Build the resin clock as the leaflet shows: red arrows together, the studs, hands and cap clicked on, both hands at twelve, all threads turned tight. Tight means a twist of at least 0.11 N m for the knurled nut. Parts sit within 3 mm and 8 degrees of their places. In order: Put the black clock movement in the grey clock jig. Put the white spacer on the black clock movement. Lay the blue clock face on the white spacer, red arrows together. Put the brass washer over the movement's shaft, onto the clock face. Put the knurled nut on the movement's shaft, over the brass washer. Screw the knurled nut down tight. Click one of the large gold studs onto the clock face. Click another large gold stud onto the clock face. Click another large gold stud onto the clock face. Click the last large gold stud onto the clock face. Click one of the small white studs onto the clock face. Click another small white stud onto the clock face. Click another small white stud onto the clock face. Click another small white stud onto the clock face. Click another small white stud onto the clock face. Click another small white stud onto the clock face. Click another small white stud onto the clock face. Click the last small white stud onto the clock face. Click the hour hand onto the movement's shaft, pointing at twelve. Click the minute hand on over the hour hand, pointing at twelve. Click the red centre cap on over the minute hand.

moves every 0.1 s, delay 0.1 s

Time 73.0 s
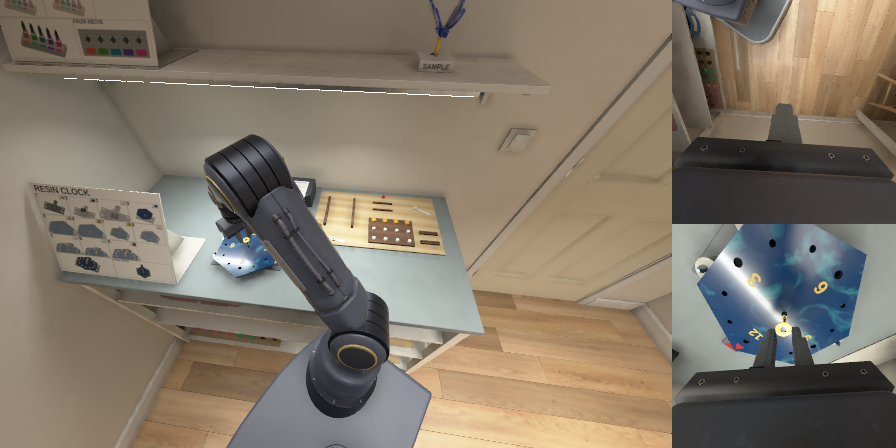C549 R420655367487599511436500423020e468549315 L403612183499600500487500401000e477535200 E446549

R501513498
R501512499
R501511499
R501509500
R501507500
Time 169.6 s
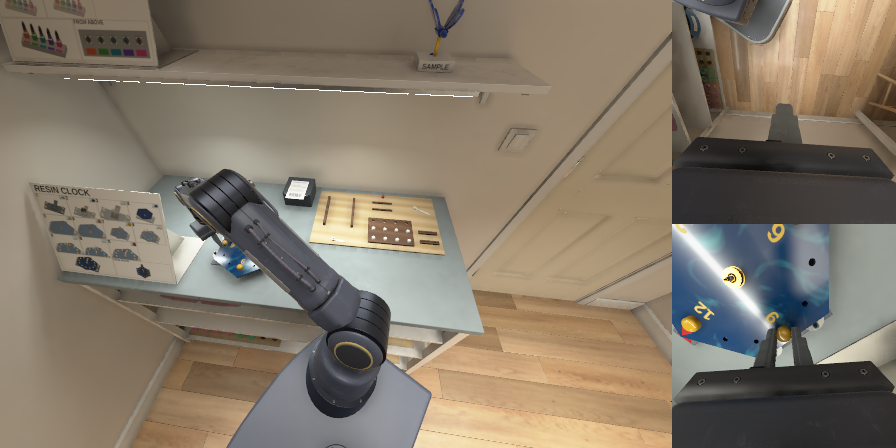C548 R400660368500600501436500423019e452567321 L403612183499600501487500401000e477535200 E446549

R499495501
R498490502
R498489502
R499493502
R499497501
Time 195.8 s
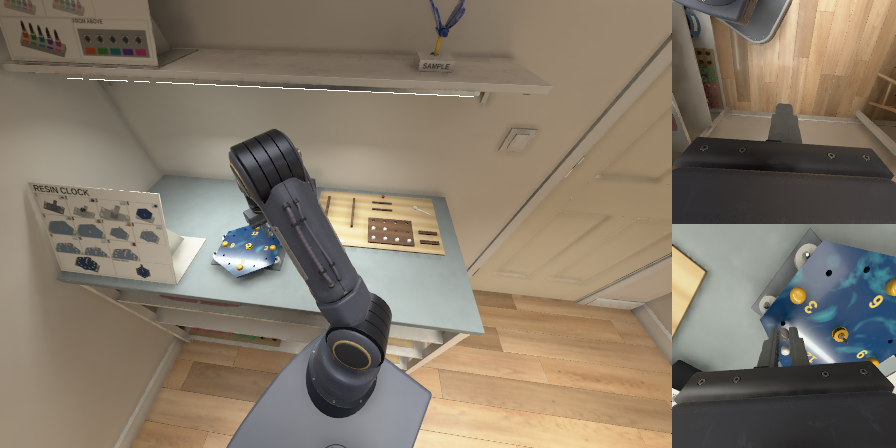C549 R440657376500600500423500436013e473551323 L403612183499600500487500401000e477535200 E446549

hold
hold
R502499499
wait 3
R502502499
R503505498501500500500
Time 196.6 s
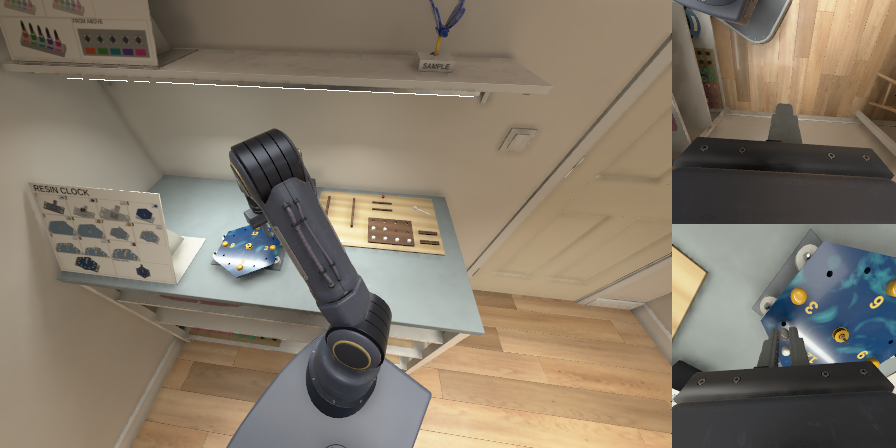C549 R440657376500600500423500436013e473551323 L403612183499600500487500401000e477535200 E446549

R503508497
R502509497
R501508499
R501506499
hold
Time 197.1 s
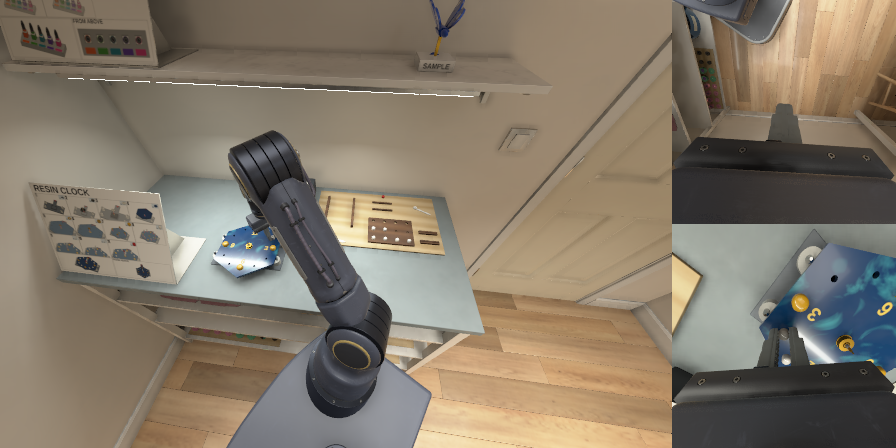C549 R441662375500600500424500436013e472552324 L403612183499600500487500401000e477535200 E446549

R501501499
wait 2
R501504500
R502506500
R502507500
R501508499
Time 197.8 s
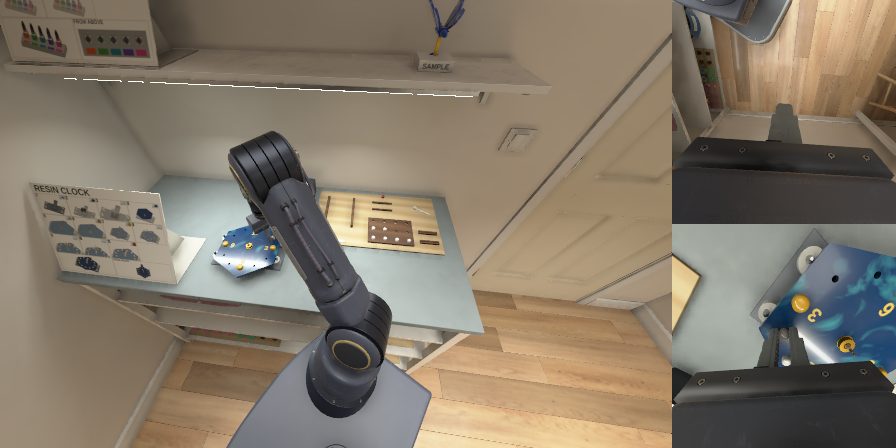C548 R441662375500600500424500436013e471552325 L403612183499600501487500401000e477535200 E446549

hold
R502505499
R502500499
R502496499
R502494499
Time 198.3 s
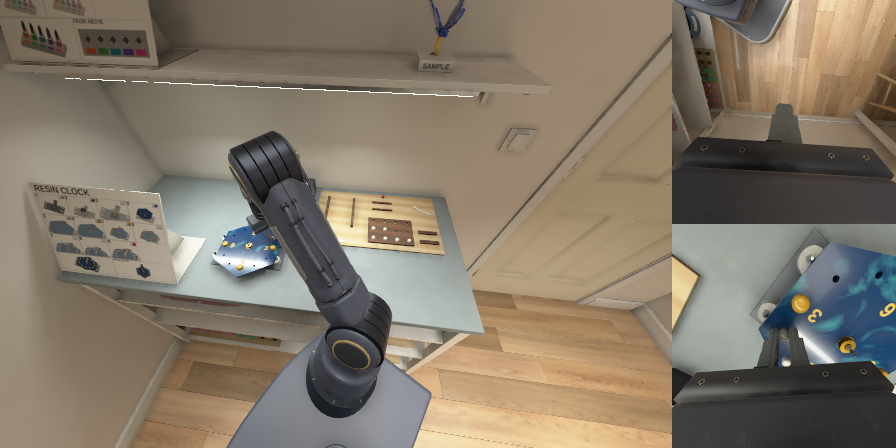C549 R441662375500600501424500436013e472552324 L403612183499600500487500401000e477535200 E446549

hold
R502496500
hold
hold
hold
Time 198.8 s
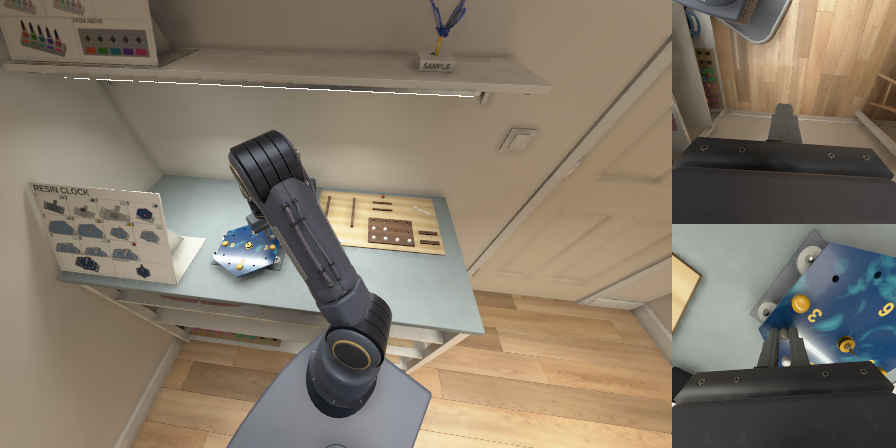C549 R441661375500600500424500436013e472552324 L403612183499600500487500401000e477535200 E446549

R502498500
R502499500
R502500500
R502501500500500500513
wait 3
R501498499
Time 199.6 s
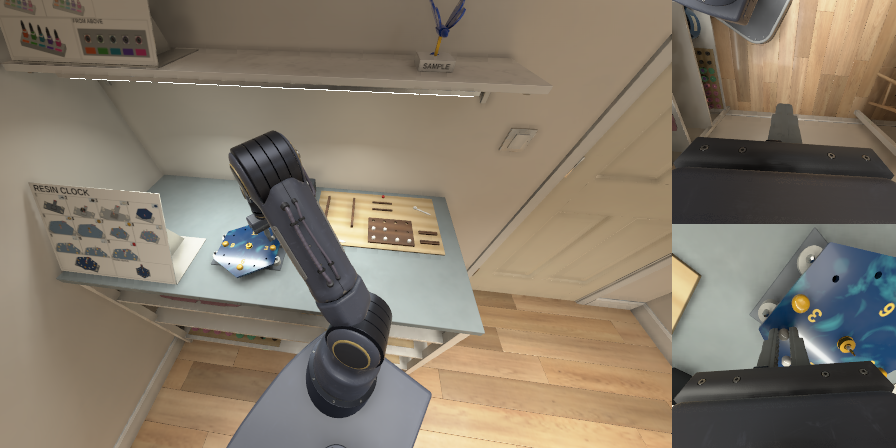C549 R441662375500600501424500436019e472552324 L403612183499600500487500401000e477535200 E446549

hold
R500498499
R501493500
R504488500
R513483501500503500500e508492493
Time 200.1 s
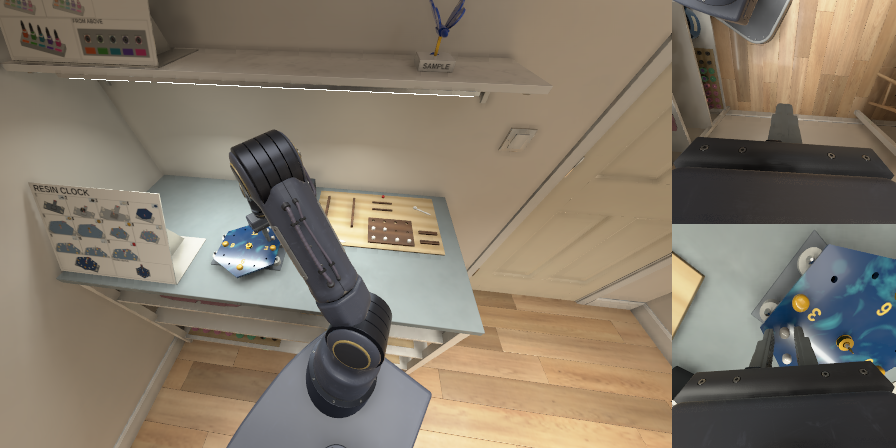C549 R441660375500600501424500436026e472551324 L403612183499600500487500401000e477535200 E446549

R524482502500507500500e513489493
R538488504500511500500
R550496506500513500500
R556499508500515500500
R556500507500516500500
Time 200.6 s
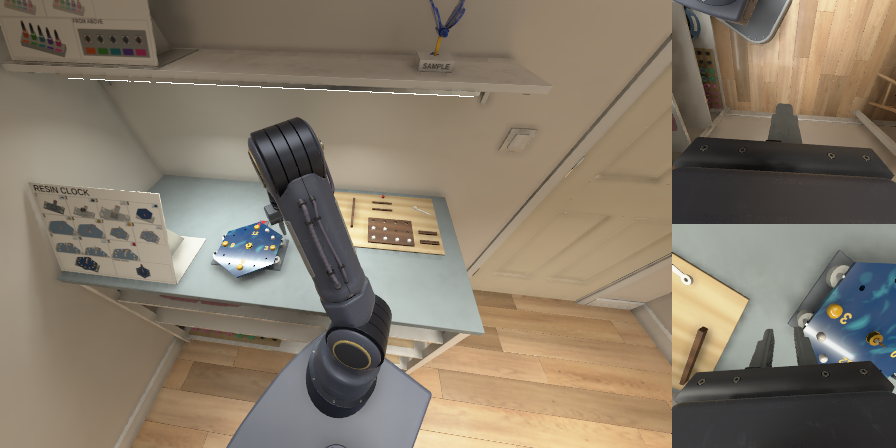C549 R462655378500600500412500452026e484545322 L403612183499600500487500401000e477535200 E446549

R556500507500516500500
R555500507500515499500
R557500507500515499500
R556500507500515500500
R555499507500515500500
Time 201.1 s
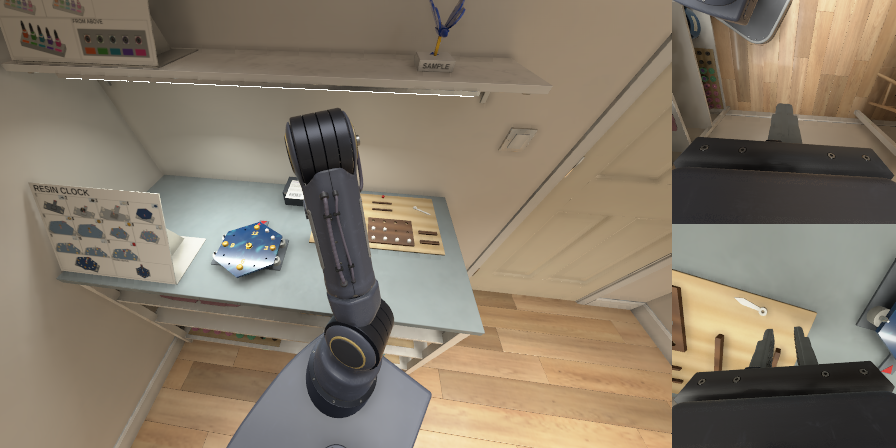C549 R489655382500600500403500477026e493543324 L403612183499600500487500401000e477535200 E446549

R554500507500515500500
R556500507500515500500
R555500507500515500500
R554499507501515500500
R555499507500515499500
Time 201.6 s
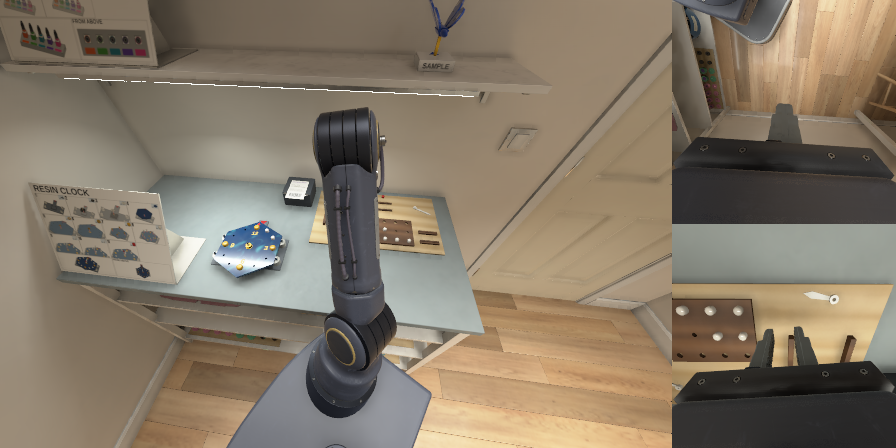C549 R522655387500600500400500508026e504545330 L403612183499600500487500401000e477535200 E446549

R554500507500515499500e508511517
R551500506500514500500e508512518
R539500504501511500500
R526499503501507500500
R511499501500503500500
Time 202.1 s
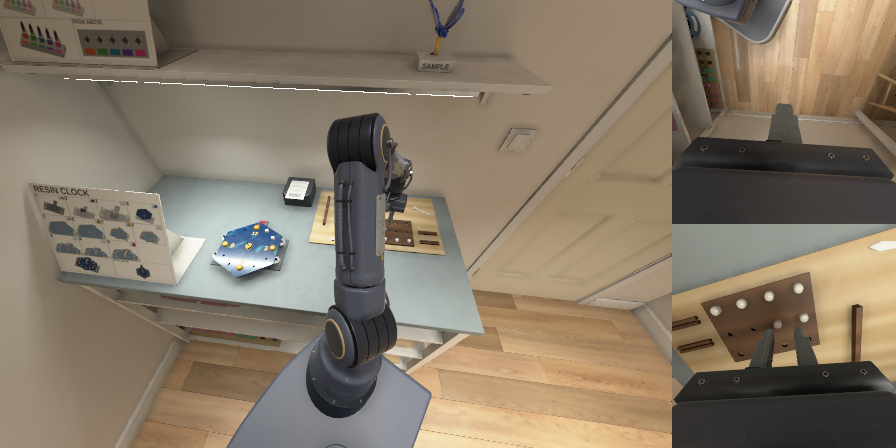C549 R544656390500600500404500529026e508550337 L403612183499600500487500401000e476535200 E446549

hold
hold
hold
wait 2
R499499499
hold
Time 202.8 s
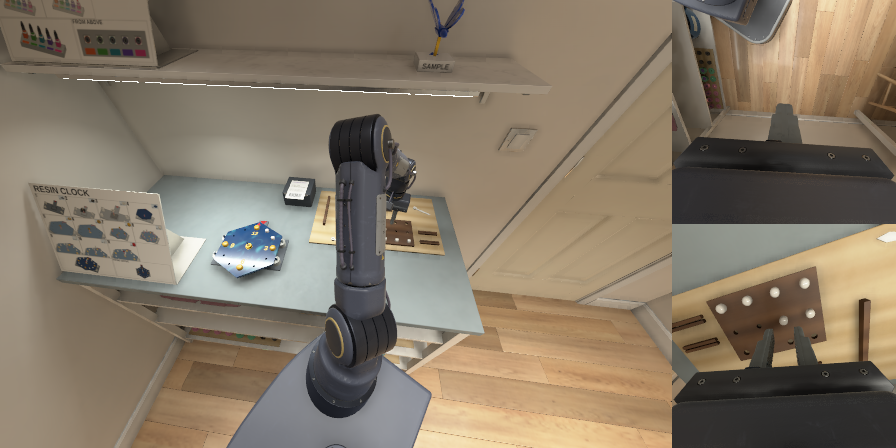C549 R545655390500600500405500530026e509551338 L403612183499600500487500401000e477535200 E446549

hold
hold
R500506499
R500513499
R499519499
R500520499
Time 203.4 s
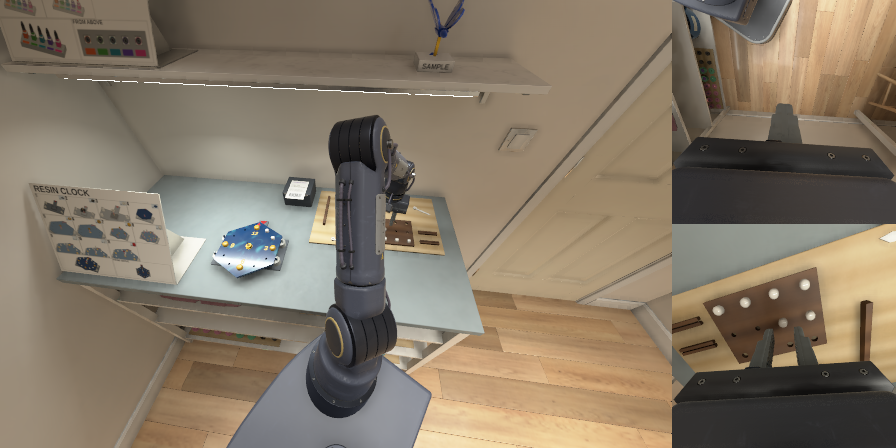C549 R545658390500600500405500530026e509552340 L403612183499600500487500401000e477535200 E446549

R500518499
R500514499
R499508499
R500503499
hold
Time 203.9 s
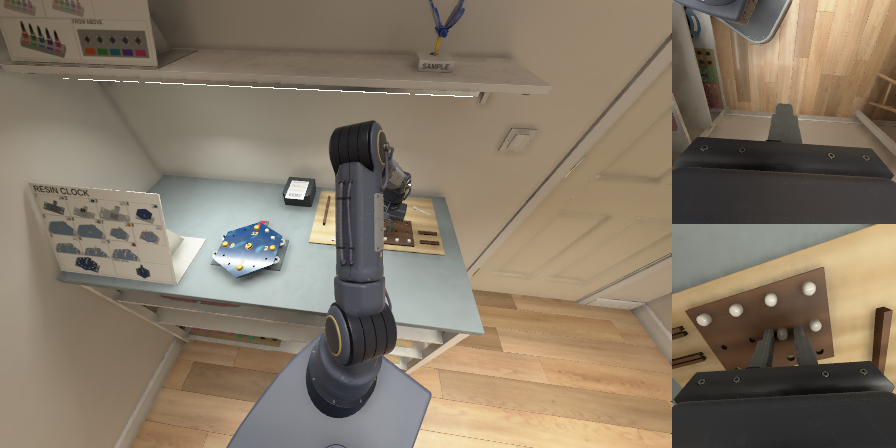C549 R545667390500600500405500530026e509556344 L403612183499600500487500401000e477535200 E446549

hold
R500499499500500499474
hold
hold
hold
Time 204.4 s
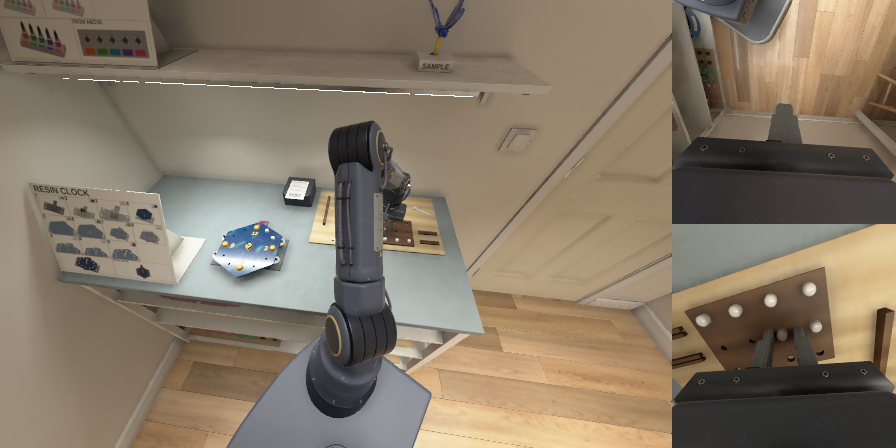C549 R545667390501600500405501530024e508556344 L403612183499600500487500401000e477535200 E446549

hold
hold
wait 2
R500493499
R499485499
R494476497500498500500
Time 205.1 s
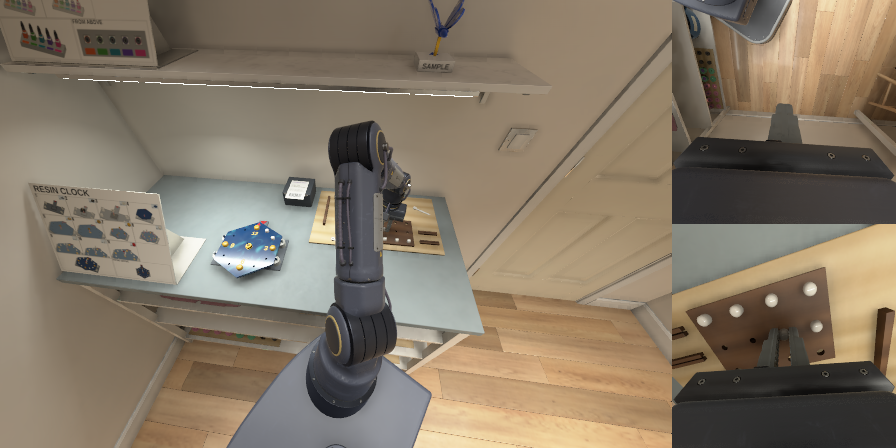C549 R545666390501600500405501530013e508556344 L403612183499600500487500401000e477535200 E446549

R486473494500496500500
R472480490500492500500
R459489486500487500500
R452495483500484500500
R448497482500483500500
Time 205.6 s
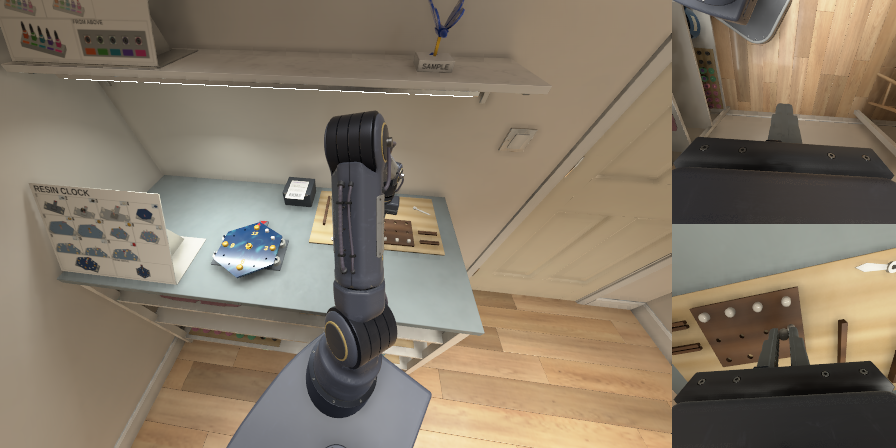C549 R534656387501600500402501519013e507547333 L403612183499600500487500401000e477535200 E446549

R447498481500483500500
R446498481499483501500e490491482
R447499482499483501500
R448499483500483500500
R447498482500483500500
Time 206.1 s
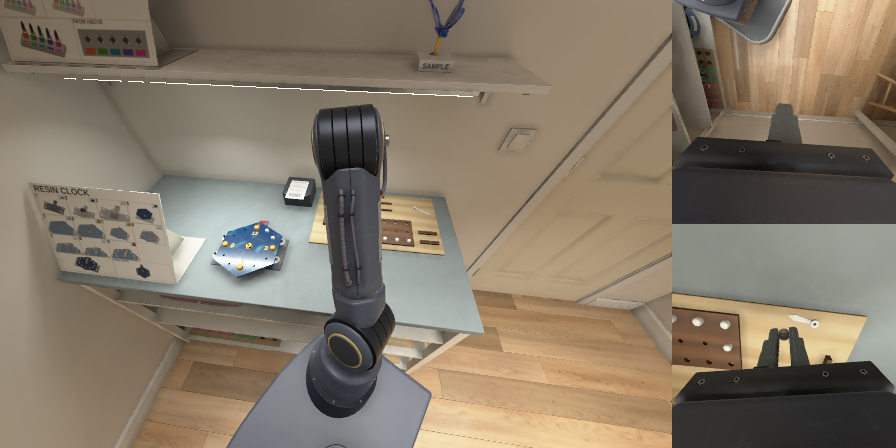C549 R506655377500600500401500487013e502541323 L403612183499600500487500401000e477535200 E446549

R447498482500483500500
R448499482500483500500
R448499482500483501500
R447498481500483501500
R448498482500484500500
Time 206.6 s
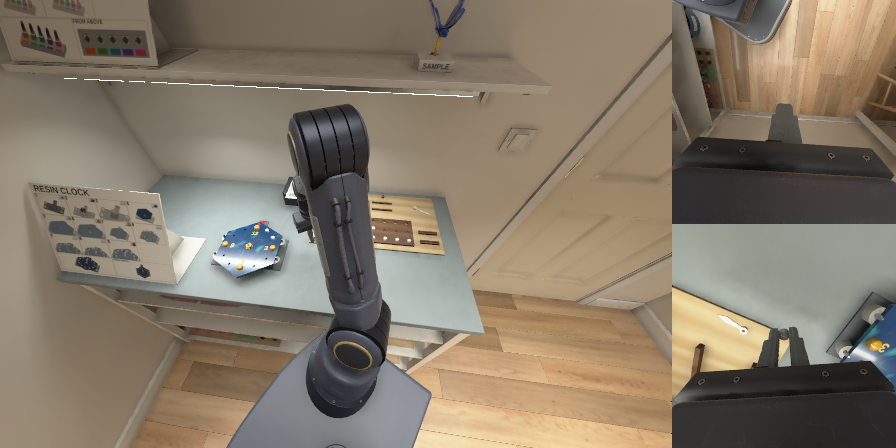C549 R477655367500600501410501456013e495539317 L403612183499600500487500401000e477535200 E446549

R447499482500483500500
R448499483500483501500
R450500483500484501500
R454501484500485500500
R464503488500488500500e478507496
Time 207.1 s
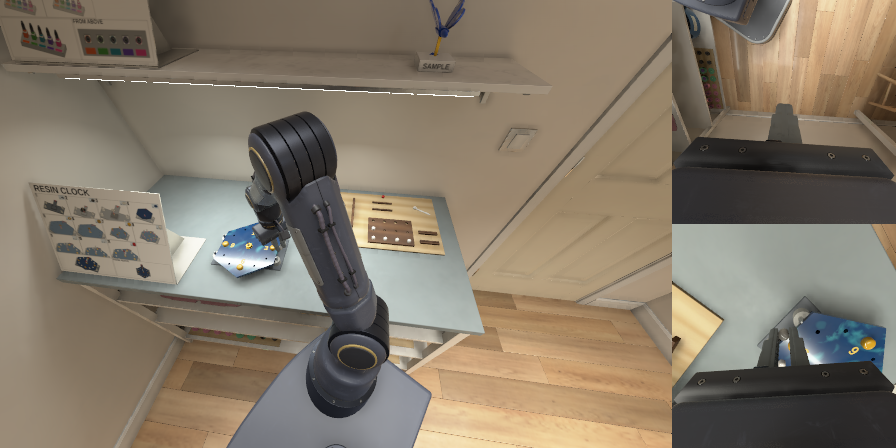C549 R449655358500600501428501431013e484541314 L403612183499600500487500401000e477535200 E446549

R477505492500493501500e484506498
R490504496500497501500e492504500
R498502499e498502501
R501500500e500500501
hold
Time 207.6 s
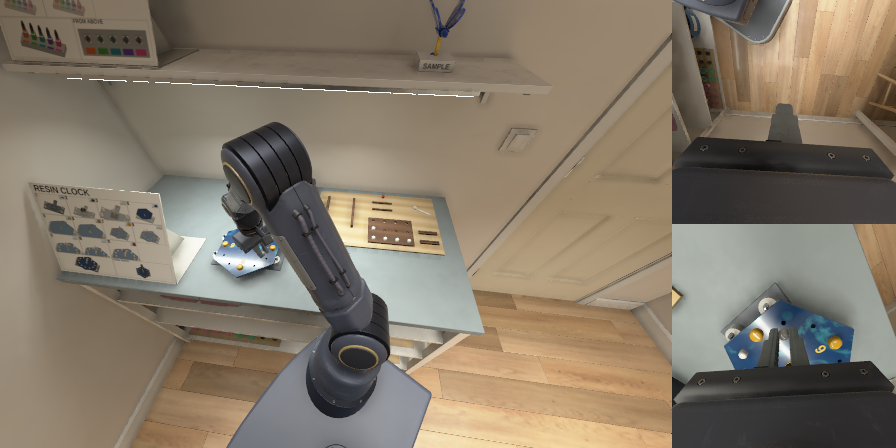C549 R438657354500600501437501422013e477544313 L403612183499600500487500401000e477535200 E446549

hold
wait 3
R502499500
hold
hold
hold
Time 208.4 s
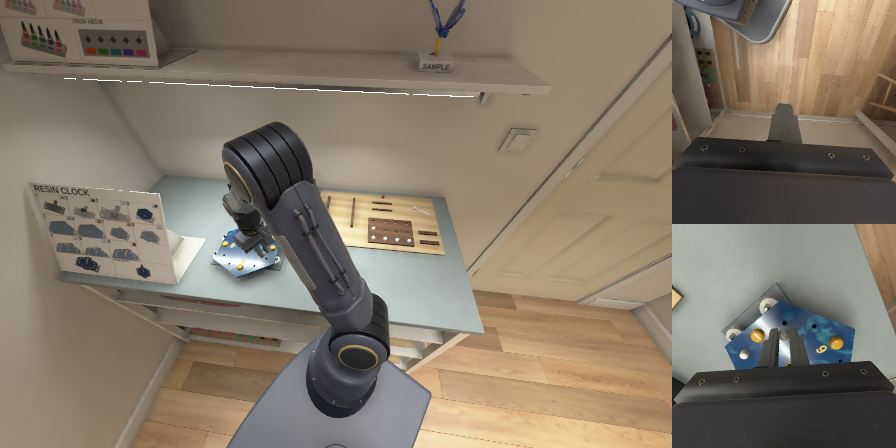C549 R438657355500600501437501422013e477544313 L403612183499600500487500401000e477535200 E446549

R502502498
R503505497
R503509497
R503511498499500500500
R502510499
R501508500
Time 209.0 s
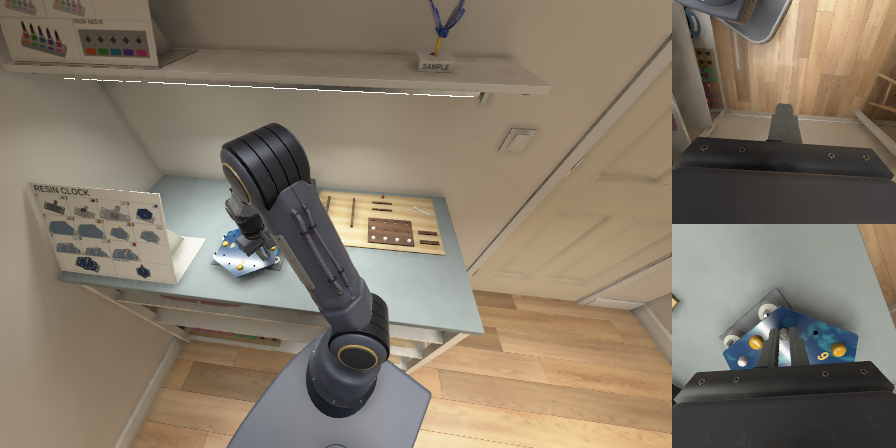C549 R439660354500600501437500422013e475545314 L403612183499600500487500401000e477535200 E446549

hold
hold
R502501500
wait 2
R502503500
R502505500
R502508500
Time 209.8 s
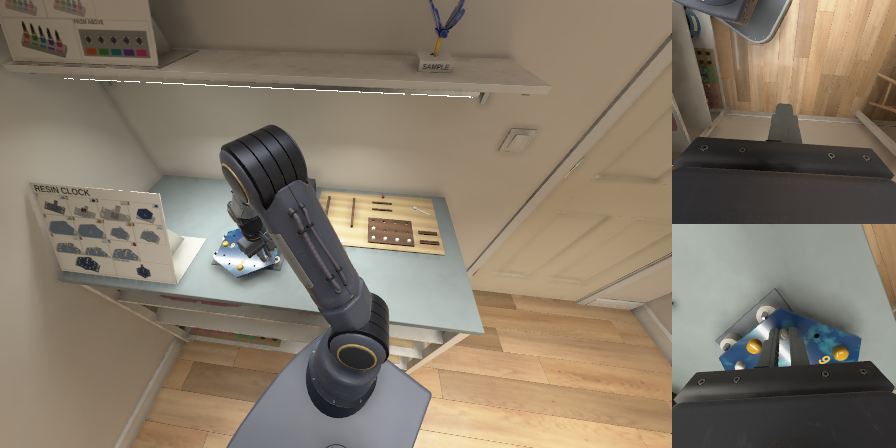C549 R439662354500600500437500423013e474546315 L403612183499600501487500401000e477535200 E446549

R502509500
hold
R502506500
R502501500
R502497500
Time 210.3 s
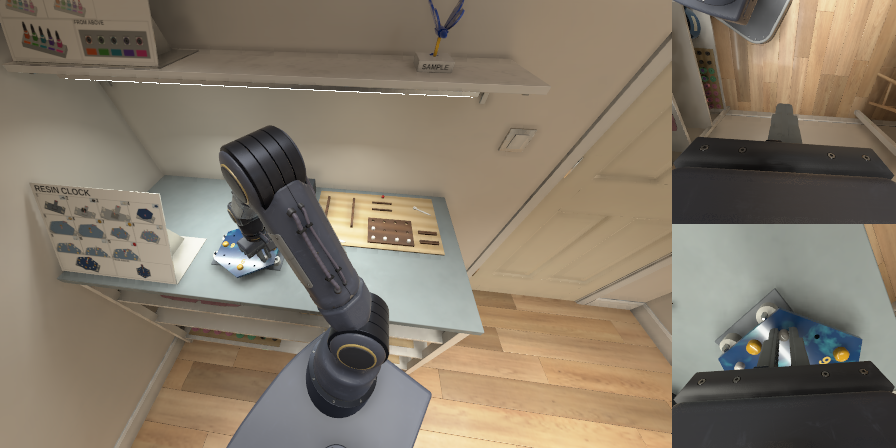C548 R439663354500600500437500422013e474546316 L403612183499600501487500401000e477535200 E446549

R502494500
R502493500
hold
hold
hold
